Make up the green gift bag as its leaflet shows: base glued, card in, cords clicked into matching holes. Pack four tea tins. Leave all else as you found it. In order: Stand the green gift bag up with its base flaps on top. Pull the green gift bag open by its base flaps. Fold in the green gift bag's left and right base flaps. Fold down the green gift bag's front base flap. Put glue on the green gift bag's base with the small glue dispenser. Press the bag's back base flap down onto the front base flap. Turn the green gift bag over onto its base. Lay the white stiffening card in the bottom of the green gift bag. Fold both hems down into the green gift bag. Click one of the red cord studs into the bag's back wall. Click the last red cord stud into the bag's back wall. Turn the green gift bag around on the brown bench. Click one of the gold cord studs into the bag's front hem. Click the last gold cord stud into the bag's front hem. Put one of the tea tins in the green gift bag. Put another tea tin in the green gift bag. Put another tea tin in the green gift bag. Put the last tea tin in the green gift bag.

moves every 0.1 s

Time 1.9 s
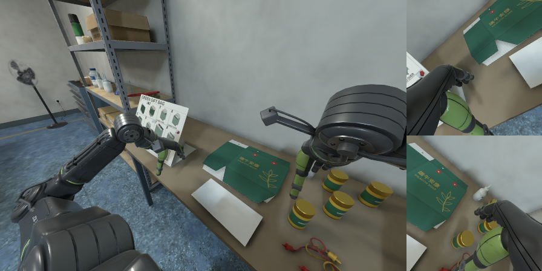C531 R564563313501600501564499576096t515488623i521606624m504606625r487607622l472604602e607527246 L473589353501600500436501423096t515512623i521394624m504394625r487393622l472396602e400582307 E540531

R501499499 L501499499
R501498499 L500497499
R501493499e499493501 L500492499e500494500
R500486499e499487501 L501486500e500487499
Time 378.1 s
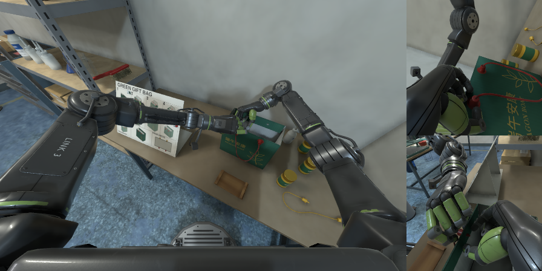C550 R544609357471577443411500545015t515526624i515568625m506544574r490540566l479540560e594582302 L542610352569565533429552547017t517475606i517431607m506456574r490460566l479461560e436554317 E500550

R501494503 L493494496
R502488506501500499500 L488489493
R501481504506500497500 L486488491
R500474502511500495500 L485489489
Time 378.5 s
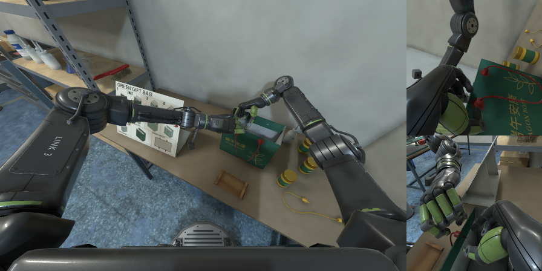C550 R545605359472579446411500545015t515526624i515568625m506544574r490540566l479540560e594579303 L538607350569565533428552547017t517475606i517431608m506456574r490460566l479461560e431551316 E500550

R500471500513500493500 L483489481
R500469499513500493500 L482491475
R499464499509500496500 L488495482
R499461500
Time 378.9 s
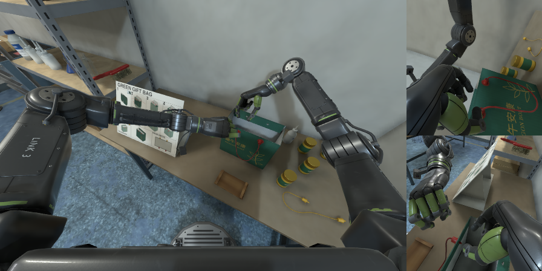C550 R546591360479590461411500545015t515526624i515568625m506544574r490540566l479540560e599574303 L532604342569565533429552547017t517475606i517431608m506456574r490460566l479461560e422549313 E500550

R500474500501500499500 L499499499
hold
hold
hold
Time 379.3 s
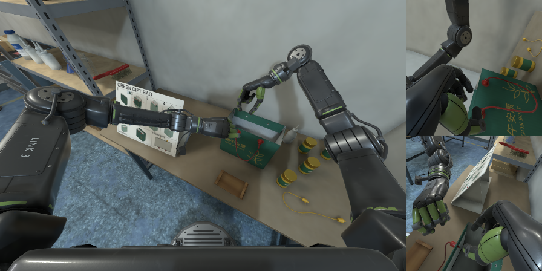C550 R546585360480590461411500545015t515526624i515568625m506544574r490540566l479540560e599571304 L532604342569565533429552547017t517475606i517431608m506456574r490460566l479461560e422549313 E500550

hold
hold
hold
L499498500499499499500
L499496500497498498500
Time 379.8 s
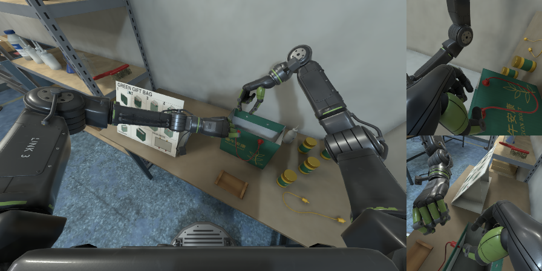C550 R546585360480590461411500545015t515526624i515568625m506544574r490540566l479540560e599571304 L532604342569565533429553545017t517475606i517431608m506456574r490460566l479461560e422549313 E500550

L499494500496496496500
L498491500494494495500e488515495
L495488502492492494500e485519493
L491486505490490493500e483521491
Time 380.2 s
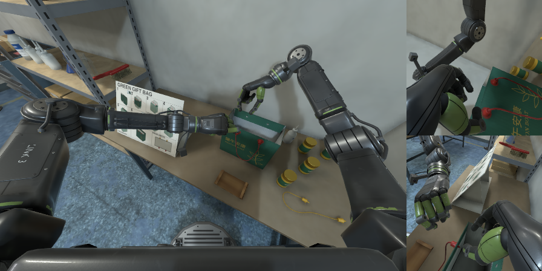C550 R546585360480590461411500545015t515526624i515568625m506544574r490540566l479540560e599571304 L531600343571563533429563532017t517475606i517431608m506456574r490460566l479461560e417555311 E500550

L488485508489488492500e480522488
R499499499 L482484511488487492500e478525485
L476482514488485492500e475525481
L469482516488483491500e473525477
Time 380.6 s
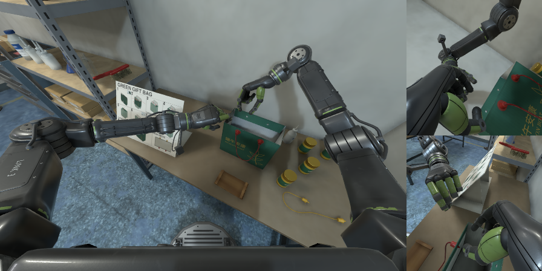C550 R546585360480590461411500545015t515526624i515568625m506544574r490540566l479540560e599571304 L522592349570561537434575504017t517475606i517431608m506456574r490460566l479461560e407565304 E500550

L462482518487482491500e473524474
L455484519487482492500e474523471
L449485519488481493500
L443486518489479494500
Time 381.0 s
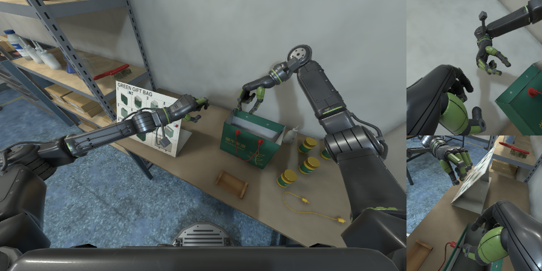C550 R546585360480590461411500545015t515526624i515568625m506544574r490540566l479540560e599570304 L501586358566561545446579472017t517475606i517431608m506456574r490460566l479461560e395574291 E500550

L439488514490479494500
L437489510491479495500
L438488507491480497500
L439487503492481498500
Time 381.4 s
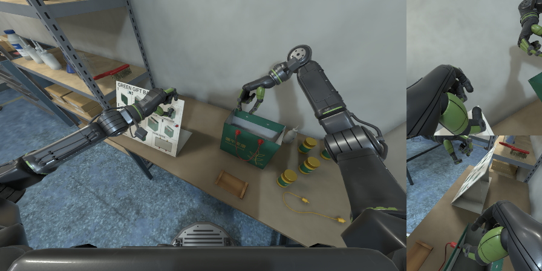C550 R546585360480590461411500545015t515526624i515568625m506544574r490540566l479540560e599571304 L473581363554564554464576446017t517475606i517431608m506456574r490460566l479461560e384577275 E500550

L443487500494481499500
L448487497496483500500e486495471
L454486495497485501500e488492474
L460486493497486501500e490489478
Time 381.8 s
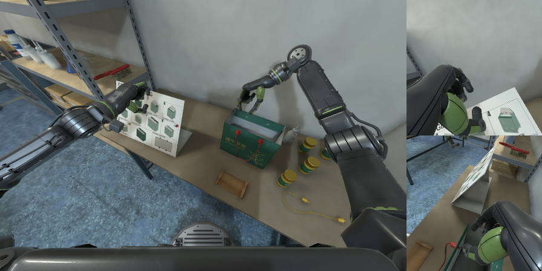C550 R546585360480590461411500545015t515526624i515568625m506544574r490540566l479540560e599571304 L450575362539568562479572434017t517475606i517431608m506456574r490460566l479461560e377574261 E500550

L467486492498488501500e492488482
L474488493498490501500e493489485
L480489494499492502500e495490489
L485490494500494502500e497493492
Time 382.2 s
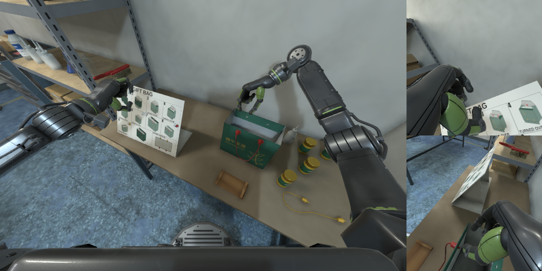C550 R546585361480590461411500545015t515526624i515568625m506544574r490540566l479540560e599570304 L438571360529570565488570430017t517475606i517431608m506456574r490460566l479461560e373568254 E500550

L490493495500495501500e498495495
L495496497e500498499
L499497498
hold
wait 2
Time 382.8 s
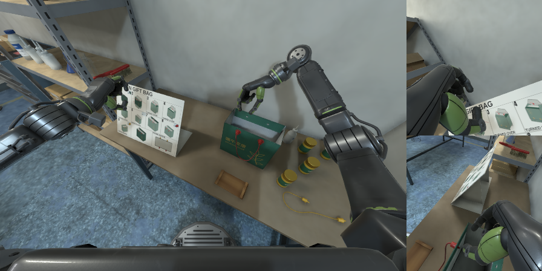C550 R546585361480590461411500545015t515526624i515568625m506544574r490540566l479540560e599570304 L436569359527570566490570429017t517475606i517431608m506456574r490460566l479461560e372567252 E500550

hold
hold
L502499498
hold
hold
L501499499
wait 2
Rt499496501i500505501m500500504r500500501
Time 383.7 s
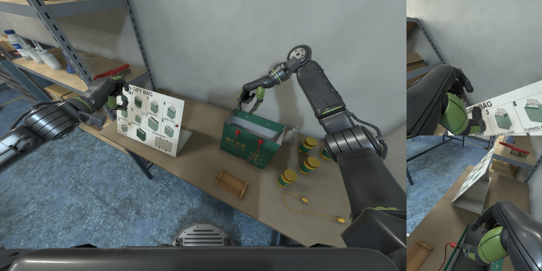C550 R546585360480590461411500545015t515526624i515568625m506544574r490540566l479540560e599570304 L436569359527570566490570429017t517475606i517431608m506456574r490460566l479461560e373567252 E500550

Rt499485502i501518502m499503520r499499513l501498505
Rt500474501i502523502m498525542r498510539l501500525
Rt501471498i504529498m498548544r496544554l497523546
Rt501479498i503516498m499557530r498564541l491557540
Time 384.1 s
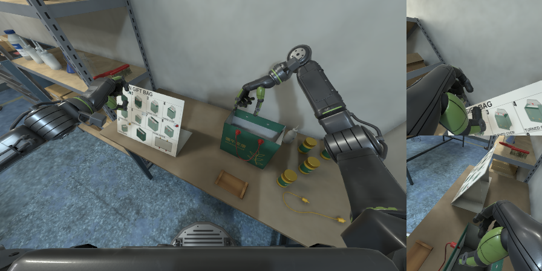C550 R546585360480590461411500545061t515502626i517592627m504564615r489549605l480539586e599570304 L436569359527570566490570429017t517475606i517431608m506456574r490460566l479461560e373567252 E500550

Rt500486497i504513497m500540510r499549518l492563518
Rt500492498r501524501l496539499
Rm500507499r500511498l500516494
Rr500509498l501506497
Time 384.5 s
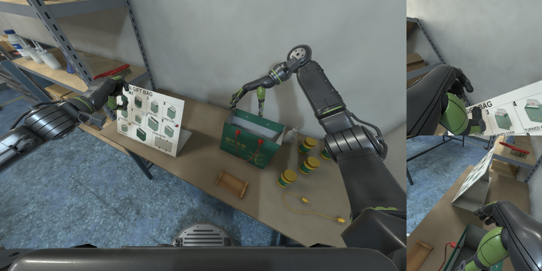C550 R546585361480590461411500545096t515488623i521605624m504604625r488601623l472600605e599570304 L436569359527570566490570429017t517475606i517431608m506456574r490460566l479461560e373567252 E500550

R500499499t500506501i500497501m500497500r500500499l501498501
R496502503504499498500t500517501i500488501m500488500r500489500l500491504
R490506508510499496500m500488500r500488500
R486508511513498494500t499513500i500489500m500488500r500489500l500491504
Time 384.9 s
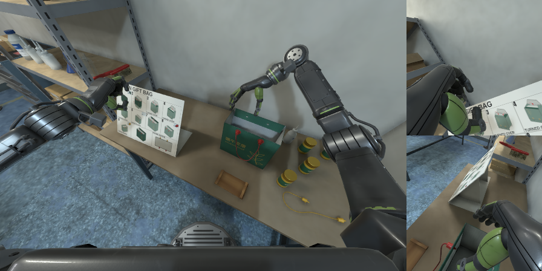C550 R544586363483593467410500545078t516502624i521594626m504596625r488595622l472594607e598571305 L436569359527570566489570429017t517475606i517431608m506456574r490460566l479461560e372567252 E500550

R485509511514498494500t499513500i500490499m500488500r500489500l500488502
R485508511514498494500t500515500i500489500m500488500r500488500l501484501
R486508511513498494500t500514500i500489500m500488500r500488500
R486508511513498494500t500504500i500488500m500488500r500488500l500497500
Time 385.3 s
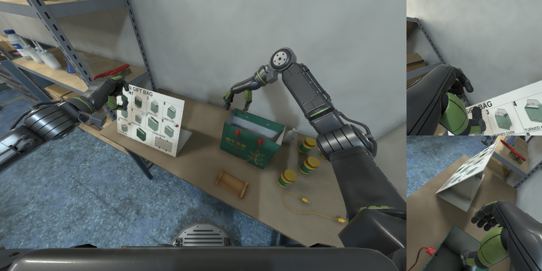C550 R538591369494599487409500542050t515517624i521582626m504582625r488582622l473578609e595572306 L436569359527570566490570429017t517475606i517431608m506456574r490460566l479461560e373567252 E500550

R486508510513498494500t500502500i500494500m500495500r500495500l500497500
R491506506509499496500t500501500i500495500m500495500r500495500
R497502501504500499500t500503500i500497500l500497500
R501499499t500502500m500498500
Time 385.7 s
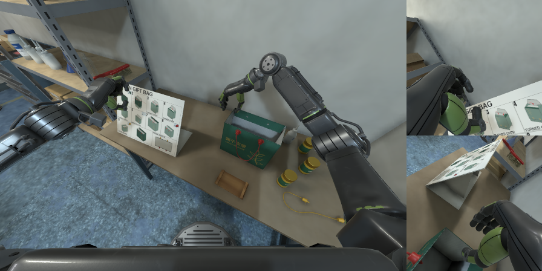C550 R534594373500600500408500540039t515520624i521574625m504574625r488574622l473575609e594573307 L436569359527570566490570429017t517475606i517431608m506456574r490460566l479461560e373567252 E500550

Rm500499500
Rt500504500i500497500m500498500
R501499499t500501500i500499500m500499500
hold
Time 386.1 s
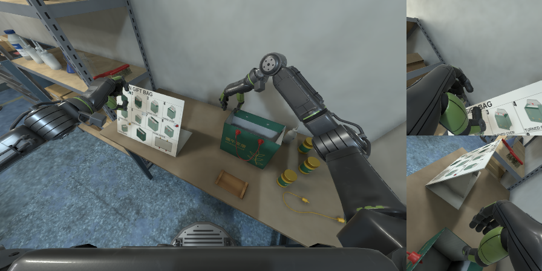C550 R534594373500600500408500540035t515522624i521571625m504572625r488573622l473575609e594573307 L436569359527570566490570429017t517475606i517431608m506456574r490460566l479461560e373567252 E500550

Ri500501500
R502499499t500499500
R503500499
hold
hold
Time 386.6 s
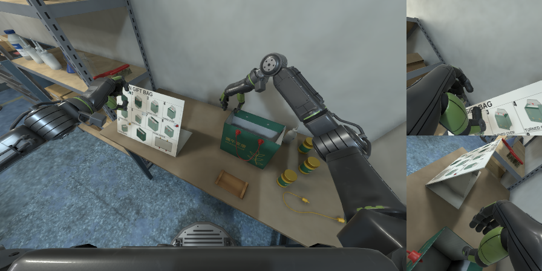C550 R534594373500600500408500540036t515521624i521572625m504572625r488573622l473575609e594573307 L436569359527570566490570429017t517475606i517431608m506456574r490460566l479461560e373567252 E500550

hold
R501516500
R501533502e500512496
R501536501
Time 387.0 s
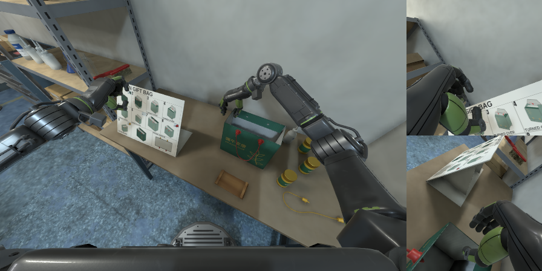C550 R534603374500600500408500540036t515521624i521572625m504572625r488573622l473575609e594576306 L436569359527570566490570429017t517475606i517431608m506456574r490460566l479461560e373567252 E500550

R502529500 L501499499
R501517499
hold
hold
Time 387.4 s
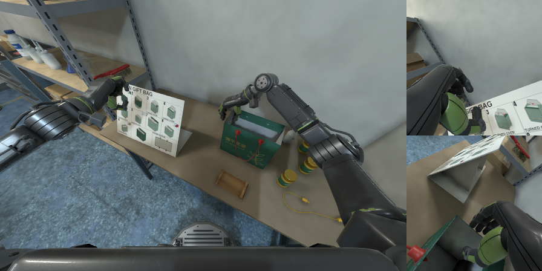C550 R534610374500600500408500540036t515521624i521572625m504572625r488573622l473575609e594579304 L436569359527570566490570429017t517475606i517431608m506456574r490460566l479461560e373567252 E500550

hold
R501499499t500505500i500495500m500495500r500495500l500495500
hold
Ri500495500m500495500r500495500l500495500
Rt500504500i500494500m500495500r500494500l500495500
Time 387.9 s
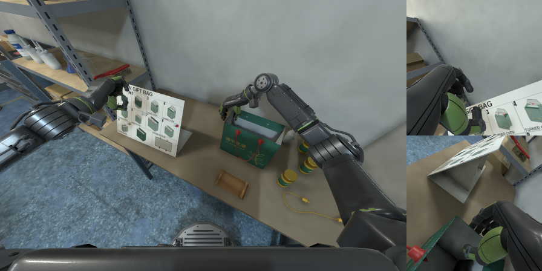C550 R534610374500600500408500540027t515526624i521567625m504567625r488568622l472570609e594579304 L436570359527570566490570429017t517475606i517431608m506456574r490460566l479461560e373567252 E500550

Rt500504500i500495500m500495500r500495500l500495500
Rt500504500i500494500m500495500r500494500l500495500
Rt500504500i500494500m500495500r500494500l500494500
Rt500504500i500494500m500495500r500494500l500494500
